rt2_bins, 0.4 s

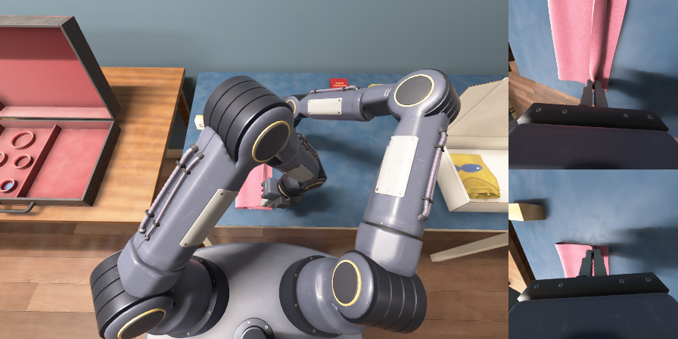R 555 -39 28, 9 42 -90, 1 -91 -42, 4. L 322 -39 28, 0 43 -90, -1 -90 -43, 4. Base. Head 0 60. Camera 40 -2 736, 49 0 -87, 0 -100 0

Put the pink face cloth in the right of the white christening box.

0 129 129 128 128 128 128 252 129 129 128 128 128 128 252 128 128 128 128 128
